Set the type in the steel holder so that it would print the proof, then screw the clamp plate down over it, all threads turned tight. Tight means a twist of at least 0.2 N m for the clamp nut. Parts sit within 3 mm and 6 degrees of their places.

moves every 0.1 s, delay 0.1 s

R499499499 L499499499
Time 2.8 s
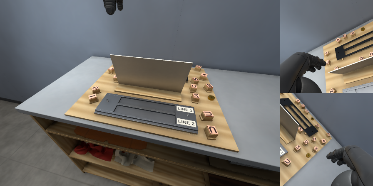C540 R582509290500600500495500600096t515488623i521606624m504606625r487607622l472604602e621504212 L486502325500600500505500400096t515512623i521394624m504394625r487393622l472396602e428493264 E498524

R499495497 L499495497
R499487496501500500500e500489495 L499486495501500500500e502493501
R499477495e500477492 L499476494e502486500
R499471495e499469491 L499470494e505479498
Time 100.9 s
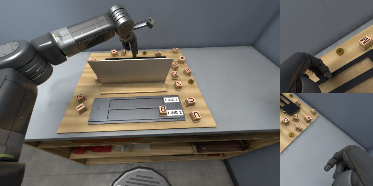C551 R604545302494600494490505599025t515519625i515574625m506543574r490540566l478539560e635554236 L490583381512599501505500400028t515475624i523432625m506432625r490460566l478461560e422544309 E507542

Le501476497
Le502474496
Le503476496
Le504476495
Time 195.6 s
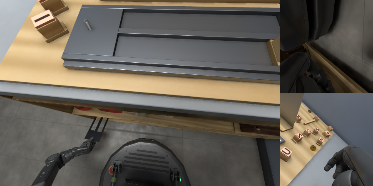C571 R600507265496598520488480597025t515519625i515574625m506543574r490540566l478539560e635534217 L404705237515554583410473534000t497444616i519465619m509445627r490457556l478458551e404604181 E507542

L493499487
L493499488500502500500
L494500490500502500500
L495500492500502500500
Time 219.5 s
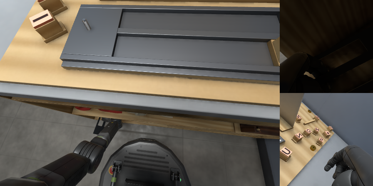C571 R600506265496598520488480597025t515519625i515574625m506543574r490540566l478539560e635534217 L424729285494597525596513475000t517450619i523440623m506450621r490460562l479461556e443620225 E507542

Lt501480489i499513495l500500498
L500498500i499513495m499507497r500499497l500500498
L500497500l500499498
L499495499t500479488r500499498
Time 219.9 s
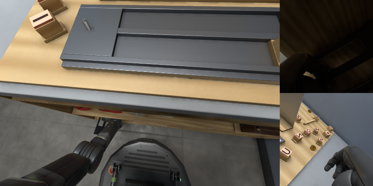C571 R600507265496598520488480597025t515519625i515574625m506543574r490540566l478539560e635534217 L424729285494597525596513475000t518451620i523442623m507451621r490460559l479460553e442620225 E507542

L499493498t500478488r500499498l500499499
L500492497i498513495l500499499
L501492498t499478488r499499499
L501492497t502476486r499499499
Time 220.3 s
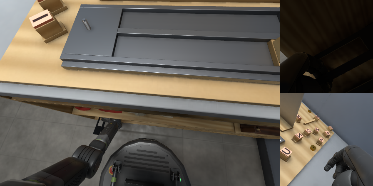C571 R600506265496598520488480597025t515519625i515574625m506543574r490540566l478539560e635534217 L424727285494597525596513475000t518450620i524442623m507451622r490458557l478459551e442621221 E507542

L500490496m498507497
L500491495m498508497r500499499
L500492496
L501494498i496514495
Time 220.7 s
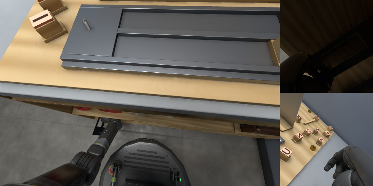C571 R600506265496598520488480597025t515519625i515574625m506543574r490540566l478539560e635534217 L424724283493597525596513475000t517448620i524442623m504452622r490458556l478458551e441621215 E507542

L500495498
Li497515494m501505497
Li498516493
Li498517493
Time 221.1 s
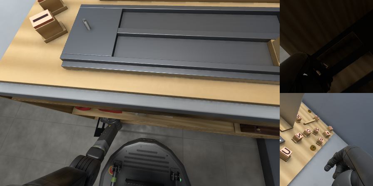C571 R600507265496598520488480597025t515519625i515574625m506543574r490540566l478539560e635534217 L424722282494597525596513475000t516448619i523441624m504453622r490457556l478458551e440621212 E507542

Lm501505498
hold
L499498499t503478487
L498498497499500499500
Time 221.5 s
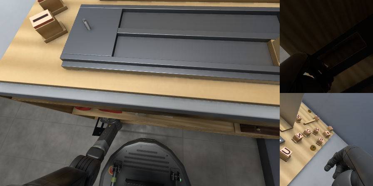C571 R600507265496598520488480597025t515519625i515574625m506543574r490540566l478539560e635534217 L424722282494597525596513475000t518448619i525442624m506453622r490457556l478458551e440621212 E507542

L495497493499501499500
L493496490499501498500
L491496486498501497500
L490495484498502496500i496517492
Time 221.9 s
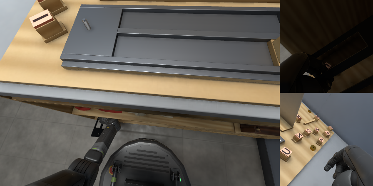C571 R600507265496598520488480597025t515519625i515574625m506543574r490540566l478539560e635534217 L422722280495597524596511474000t518447620i525442624m507452623r490457556l478458551e439621209 E507542

L489495479498502496500t502478486e477495479
L487495475497502496500e467492479
L486495471496503496500e465490478
L486495468496503495500m499505498e474489473
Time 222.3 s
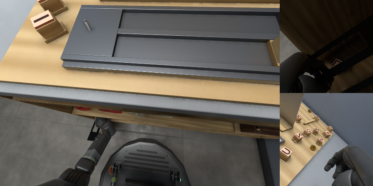C571 R600507265496598520488480597025t515519625i515574625m506543574r490540566l478539560e635534217 L418720272501598521596505471000t518447620i525442624m507452623r490457556l478458551e430619200 E507542

L485494467496503495500e482488470
L484493466496503495500e483487471
L484493465496503496500e480485474
L483493466496502496500e479484477
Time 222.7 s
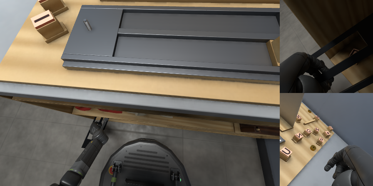C571 R600507265496598520488480597025t515519625i515574625m506543574r490540566l478539560e635534217 L413719258509599514594496467000t518447620i525442624m506452623r490457556l478458551e421614189 E507542

L483493466496502497500e479484479
L483493466496502497500i495517492
L483492466496503497500
L481492467496502497500
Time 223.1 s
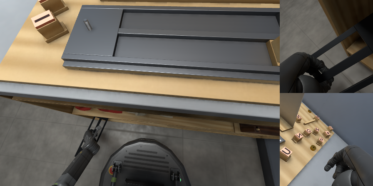C571 R600507265496598520488480597025t515519625i515574625m506543574r490540566l478539560e635534217 L407716243514599508593490464000t517447620i524442624m506452623r490457556l478458551e413607179 E507542

L480491467496502498500i499519492
L479491468496502498500m499504498e478479488
L477490469495503499500e476478491
L475490471495502499500m500505498e477478493
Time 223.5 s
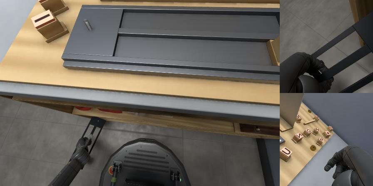C571 R600507265496598520488480597025t515519625i515574625m506543574r490540566l478539560e635534217 L399713230518598502591484462000t518447619i526442624m506452623r490457556l478458551e405599173 E507542

L474489474495502499500t503479487i494515493m500506497e477478495
L471487477495502499500
L469486482495502500500i495516492
L467485487495502501500
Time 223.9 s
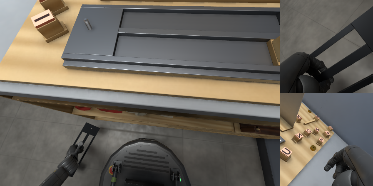C571 R600507265496598520488480597025t515519625i515574625m506543574r490540566l478539560e635534217 L388709218519598494590480460000t516445619i523443624m505452623r490457556l478458551e395590170 E507542

L465485493495502501500m500505498
L464485500495502501500
L465485508495502501500m500506497e472481524
L466485514496501501500e473483528
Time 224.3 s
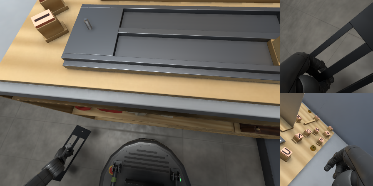C571 R600507265496598520488480597025t515519625i515574625m506543574r490540566l478539560e635534217 L374703214518597487589478459000t517445618i525444623m505451623r490457556l478458551e385581174 E507542

L469485520497501502500e477485527
L473487522497501502500
L477488523
L481489521
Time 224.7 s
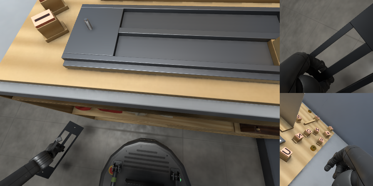C571 R600507265496598520488480597025t515519625i515574625m506543574r490540566l478539560e635534217 L361698221516597481588477459000t517445618i525444623m506451623r490457556l478458551e376575185 E507542

L486490520i495517492
L490492517
L492494513499500501500m500506498
L494495510
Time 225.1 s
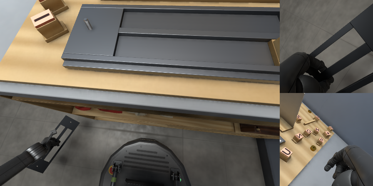C571 R600506265496598520488480597025t515519625i515574625m506543574r490540566l478539560e635534217 L355695229516597481588477459000t517445618i524443623m506451623r490457556l478458551e372573191 E507542

L496496507500500500500
hold
hold
hold
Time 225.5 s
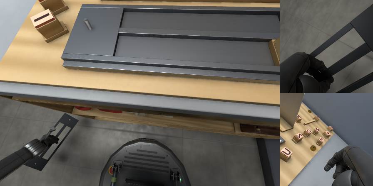C571 R600506265496598520488480597025t515519625i515574625m506543574r490540566l478539560e635534217 L353694232516597480588477459000t517445618i524443624m506451624r490457556l478458551e371572194 E507542

hold
hold
L501498499m499505497
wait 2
Lm500506497
